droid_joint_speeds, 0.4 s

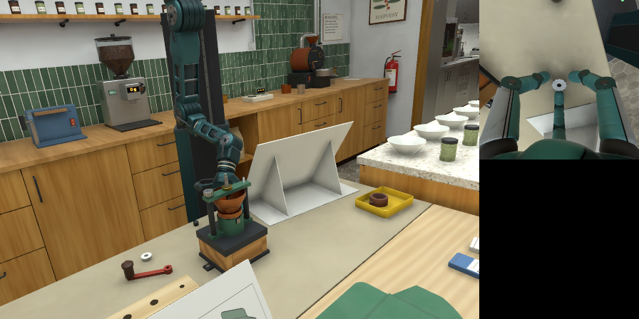R joints -35 -18 97 -40 -63 -105, 289 70 817, 1 0 -100, -90 44 -1, 37, tips 0 -26 152, 23 13 152, -23 13 153. Torso joints 834. Base. Camera 1247 50 1334, -95 7 -32, 10 99 -8

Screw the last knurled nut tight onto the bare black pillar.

[0.00, 0.00, 0.00, 0.00, 0.00, 0.00, 0.82, 0.000, 0.009, 0.000, -0.011, -0.004, 0.001, 0.012, -0.008, -0.001, 0.000, 0.000, 0.000, 0.000]
